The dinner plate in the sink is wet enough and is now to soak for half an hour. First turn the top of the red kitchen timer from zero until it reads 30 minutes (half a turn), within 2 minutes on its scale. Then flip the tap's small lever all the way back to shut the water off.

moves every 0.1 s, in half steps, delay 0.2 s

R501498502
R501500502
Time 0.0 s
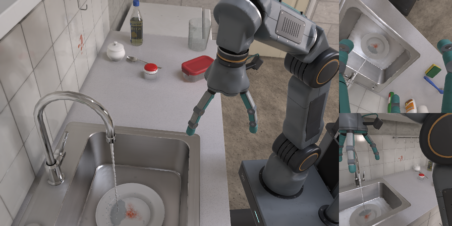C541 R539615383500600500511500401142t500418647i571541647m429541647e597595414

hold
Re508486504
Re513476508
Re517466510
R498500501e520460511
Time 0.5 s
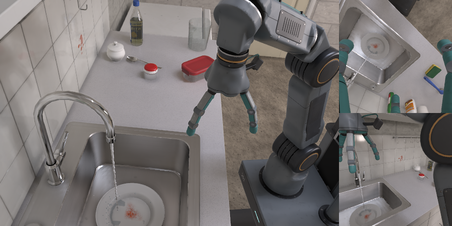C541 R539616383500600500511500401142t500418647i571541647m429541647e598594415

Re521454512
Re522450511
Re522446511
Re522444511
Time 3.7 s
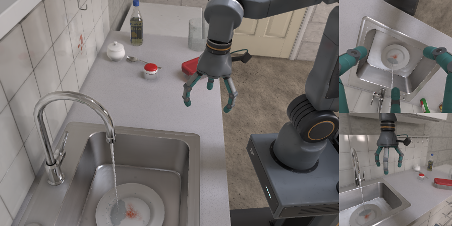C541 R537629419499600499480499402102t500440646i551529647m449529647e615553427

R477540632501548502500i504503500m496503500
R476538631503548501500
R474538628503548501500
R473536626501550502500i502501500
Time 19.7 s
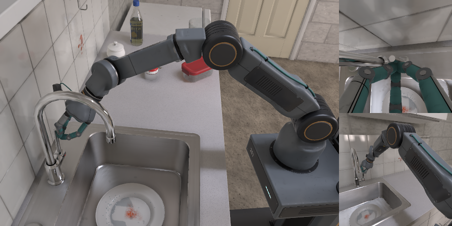C541 R432670417440577477547557568000t500496645i504505646m494504646e542595430

R600462514t500485502i513506501m488507502
R582466516t500488502
R558472513
R533484509
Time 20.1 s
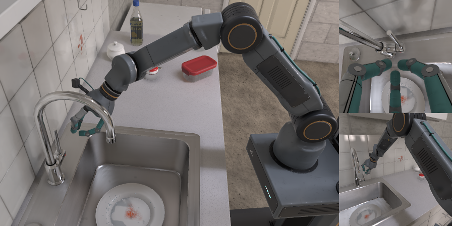C541 R446665419439576477546557568017t500482646i514508646m486508646e552583431

Ri501501500
hold
hold
hold
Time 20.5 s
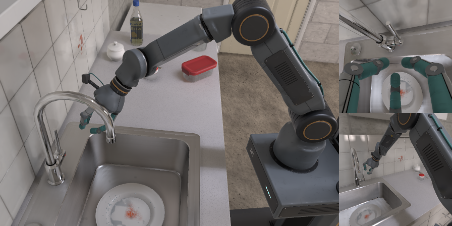C541 R452663421440576478547557568025t500479646i518510647m482510647e559577431

hold
hold
hold
hold
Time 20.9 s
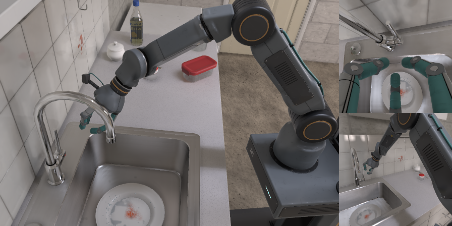C541 R452663421440577478547557568025t500479646i518510647m482510647e559577431

hold
hold
hold
hold
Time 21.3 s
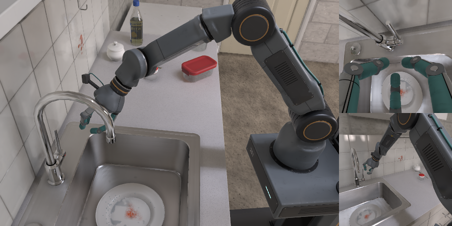C541 R452663421440577477547557568025t500479646i518510647m482510647e559577431

hold
hold
hold
hold
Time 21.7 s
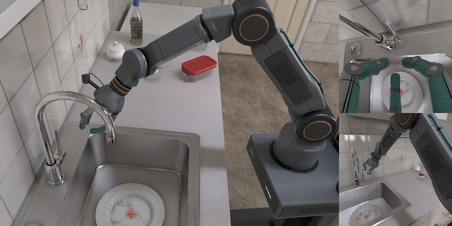C541 R452663421440577477547557568025t500479646i518510647m482510647e559577431

hold
hold
hold
hold
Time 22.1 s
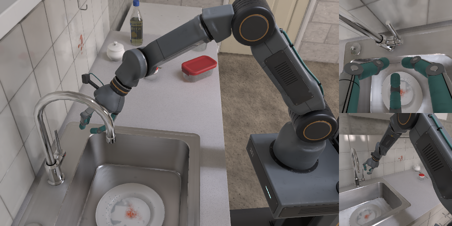C541 R452663421440577477547557568025t500479646i518510647m482510647e559577431

done
